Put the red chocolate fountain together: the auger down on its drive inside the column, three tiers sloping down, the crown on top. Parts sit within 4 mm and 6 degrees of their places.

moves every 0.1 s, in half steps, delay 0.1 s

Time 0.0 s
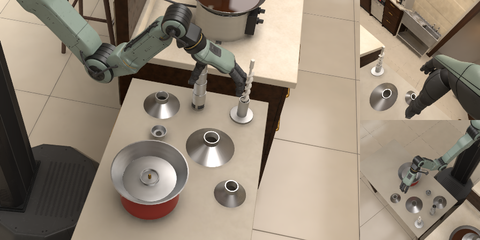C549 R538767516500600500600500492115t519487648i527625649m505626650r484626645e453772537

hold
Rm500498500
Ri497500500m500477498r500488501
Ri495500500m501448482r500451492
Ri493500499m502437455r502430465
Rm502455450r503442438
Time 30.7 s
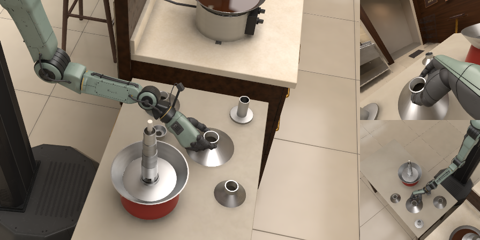C549 R541851529573564522529500404030t520520649i520588650m508552585r487549576e405801562

R500496500m500500496r500501497
R500480500
R500456498t502521496m500500496r500501497
R497428496500502500500
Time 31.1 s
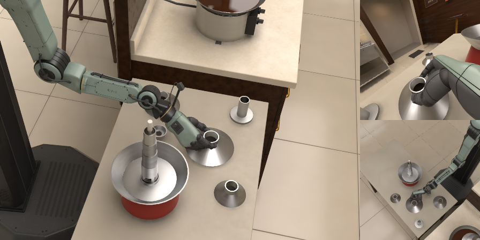C549 R542849529573564522529500404030t519521649i519588650m508552580r487550572e405801562

R495408491m500501497r500501497
R488398483500504500500
R480396474500508500500
R475398467500510500500i503479496m500501499r500501499
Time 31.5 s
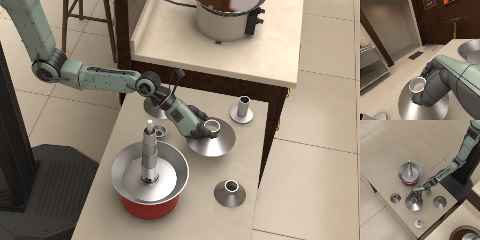C549 R539828526574564520526500404030t519521648i519588650m508553576r487551568e403801563

R475400463500510500500
R473402463500510500500
R473402463500510500500
R473400463500510500500
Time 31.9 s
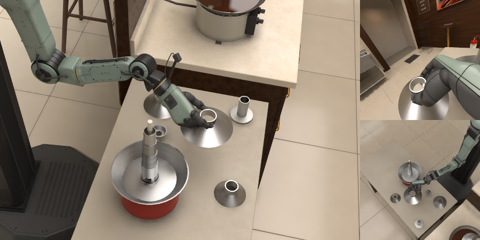C549 R533806518575564515519500402031t519521648i519588650m508554576r487552568e404801561

R473400461500510500500
R473400461500510500500
R473400461500512500500
R473402461500512500500
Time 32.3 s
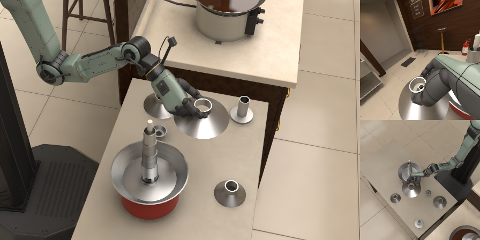C549 R528787510576564510512500401031t519521648i519588650m508554576r487552568e409800559

R470404460498512500500
R466404456498512500500
R462406455500512500500
R453414452500514500500
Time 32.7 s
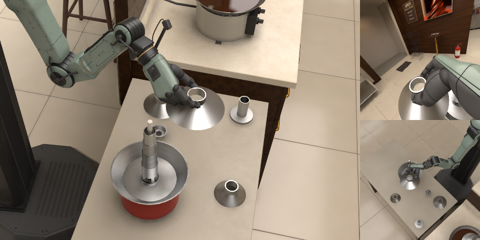C549 R520764500577564502502500400031t519521648i519588650m508554576r487552568e423795551

R444424447500514500500
R434438444500514500500
R424456442500516500500
R418484442500516500500
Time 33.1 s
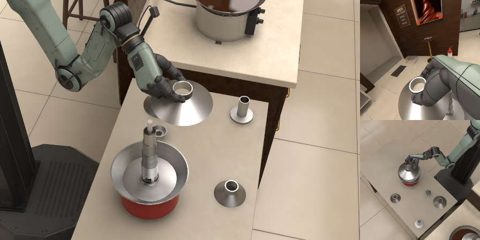C549 R509750490577564495494500400031t519521648i519588650m508554576r487552568e428791544

R420504448498514500500
R436514460500510502500
R458516473500506502500
R478512485500504500500
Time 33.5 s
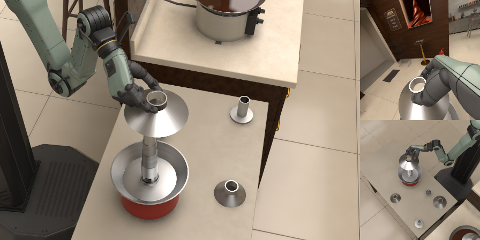C549 R493749478576564488484500401031t519521648i519588650m508554576r487552568e422793539

R491506493
R498500498498502500500
hold
hold
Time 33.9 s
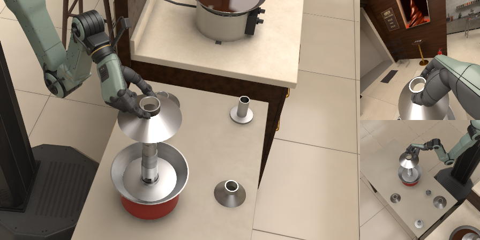C549 R490751476575564486482500402031t519521648i519588650m508554576r487552568e419794540

hold
R498516500
R498534502
R499554504
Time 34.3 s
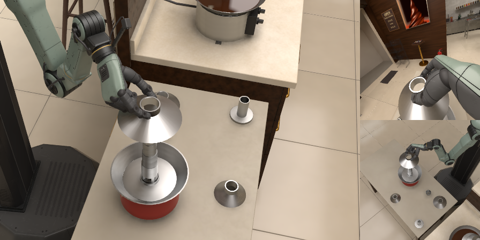C549 R490752476575564486482500402031t519521648i519588650m508554576r487552568e418794541

R499566504
R498578502500500498500
R498584500
R498586500
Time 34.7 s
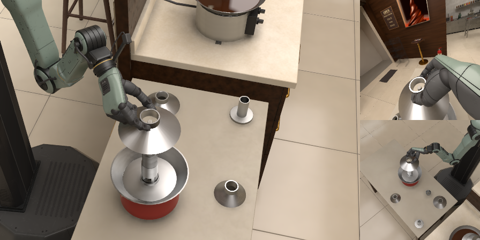C549 R489769477576564486482500402031t519521648i519588650m508554576r487552568e403800553

R498586502
R498588502
R500586500
R500580500
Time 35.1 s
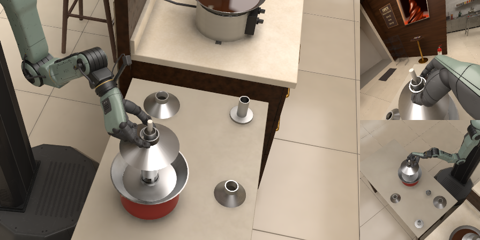C549 R489788477576564486482500402031t519521648i519588650m508554576r487552568e392802562

R498574500
R498568500
R498558500
R500542500
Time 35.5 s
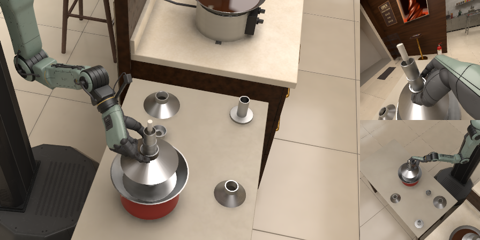C549 R489805477576564486482500402031t519521648i519588650m508554576r487552568e386803567

R498528500
R500516500
R500506500
hold
